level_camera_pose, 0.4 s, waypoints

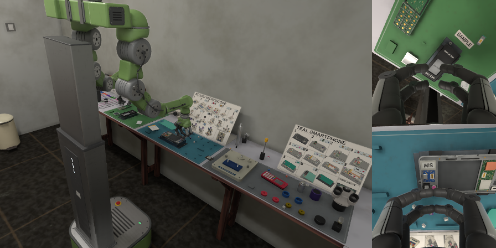R 36 770 1342, 1 100 1, -77 0 64, 0, tips 18 -7 129, 18 5 129, -18 6 130, -18 -6 130. L -425 708 1706, 0 100 0, 100 0 -6, 19, tips 19 17 131, 18 -17 131, -18 -17 131, -18 17 131. Base. Camera 807, 3 45 89, 100 -7 0
R509692586501600501423500564000t500500500i500500500m500500500r500500500 L394677676500600500600500494019t500500500i500500500m500500500r500500500 B500500500

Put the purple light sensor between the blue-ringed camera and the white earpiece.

R522689596506600506425500567017t500491501i500511501m500510501r500490501 L394677676500600500600500494018t500499501i500501500
